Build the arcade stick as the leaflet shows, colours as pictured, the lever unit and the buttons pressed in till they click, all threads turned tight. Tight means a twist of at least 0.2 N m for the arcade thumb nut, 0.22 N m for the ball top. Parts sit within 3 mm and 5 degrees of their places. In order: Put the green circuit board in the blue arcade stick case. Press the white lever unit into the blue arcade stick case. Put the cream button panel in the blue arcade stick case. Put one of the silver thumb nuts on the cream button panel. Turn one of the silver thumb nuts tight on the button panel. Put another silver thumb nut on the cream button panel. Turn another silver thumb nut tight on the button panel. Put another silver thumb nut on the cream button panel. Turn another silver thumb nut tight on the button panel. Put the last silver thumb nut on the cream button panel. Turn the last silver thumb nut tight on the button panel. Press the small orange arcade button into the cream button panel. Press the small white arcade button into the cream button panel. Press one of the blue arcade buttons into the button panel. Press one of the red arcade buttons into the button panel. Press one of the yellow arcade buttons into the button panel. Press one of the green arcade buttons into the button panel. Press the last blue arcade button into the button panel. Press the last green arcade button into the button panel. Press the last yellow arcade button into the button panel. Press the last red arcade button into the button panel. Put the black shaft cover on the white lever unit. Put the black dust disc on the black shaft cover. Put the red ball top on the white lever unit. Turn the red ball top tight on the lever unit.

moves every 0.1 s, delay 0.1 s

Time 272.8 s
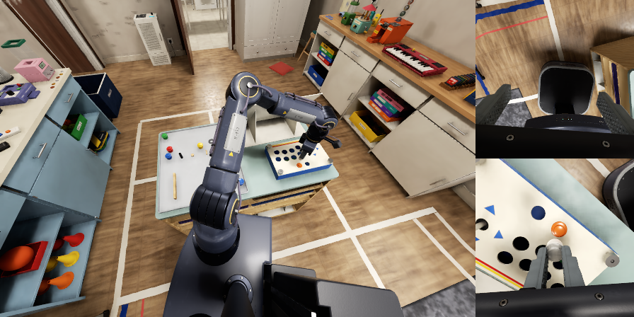C557 R582663357500600500446500416017e508580356 L385603212500600500512500599110e449538168 E417557

R519512499
R508513499
R502509499
hold
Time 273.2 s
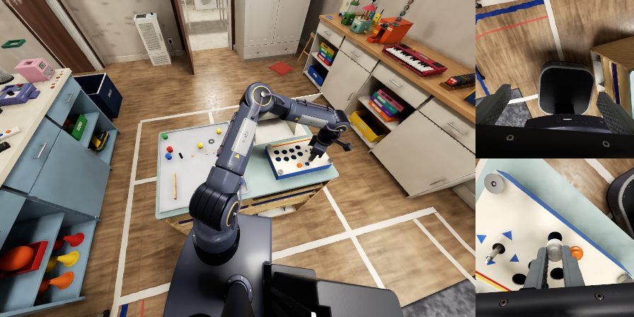C557 R591668357500600500446500416017e516586356 L385603212500600500512500599110e449538168 E417557

hold
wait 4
R499499499
hold
hold
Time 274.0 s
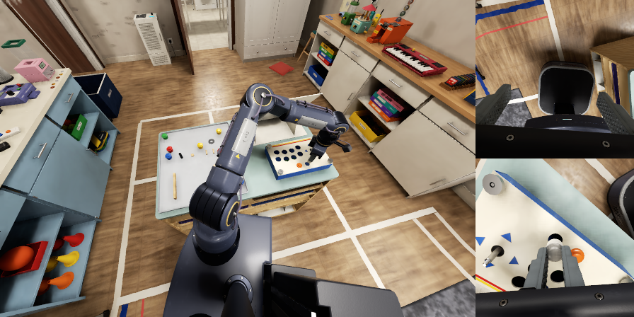C557 R591669356500600500446500416017e516587356 L385603212500600500512500599110e449538168 E417557

hold
R499505499
R499511499
R499515500
R499516500
